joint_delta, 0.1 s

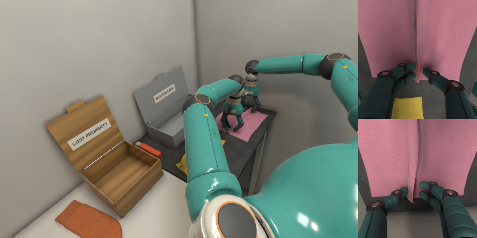R joints 122 68 -98 72 106 -77 1, 632 -312 818, 2 -1 -100, 90 44 2, 22, tips 0 -27 146, 12 12 147, -12 10 147. L joints 132 12 -94 53 -71 81 -89, 545 -136 818, 2 2 -100, -90 -44 -2, 14, tips 0 20 146, 12 -11 147, -12 -11 147. Torso joints 344. Base. Camera -17 327 1392, 77 -28 -57, -41 -91 -11

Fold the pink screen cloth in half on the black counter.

R498499500499499504500489t500505500i500494500m500494500 L499498499497499500499489t500495499i500506500m500505500
